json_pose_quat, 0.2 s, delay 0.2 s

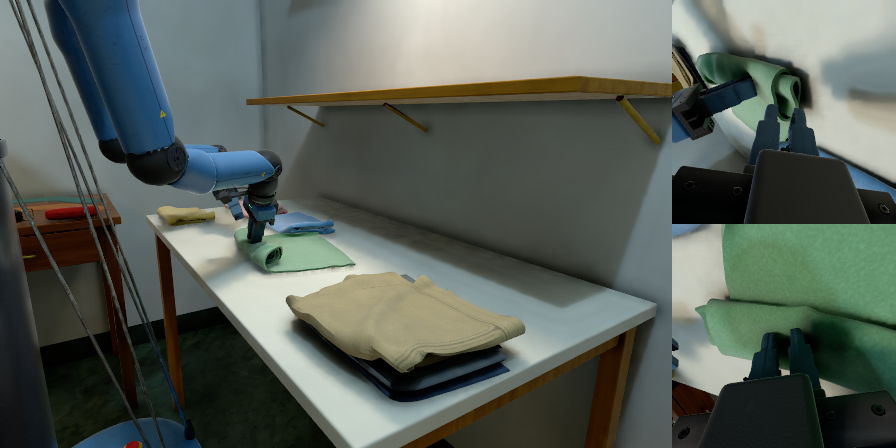R 431 95 30, 1 44 -90, 0 -90 -44, 14. L 436 229 68, 0 -74 -67, 47 59 -66, 13. Base. Camera 16 -956 350, 52 82 -25, 84 -54 0
{"right": {"position": [0.431, 0.095, 0.030], "rotation": [0.224, -0.975, 0.000, -0.003], "gripper": 0.014}, "left": {"position": [0.436, 0.229, 0.068], "rotation": [0.098, 0.220, 0.887, -0.394], "gripper": 0.013}, "base": [0.000, 0.000, 0.000]}

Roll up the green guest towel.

{"right": {"position": [0.430, 0.095, 0.026], "rotation": [0.224, -0.975, 0.000, -0.002]}, "left": {"position": [0.437, 0.232, 0.068], "rotation": [0.097, 0.219, 0.887, -0.394]}}
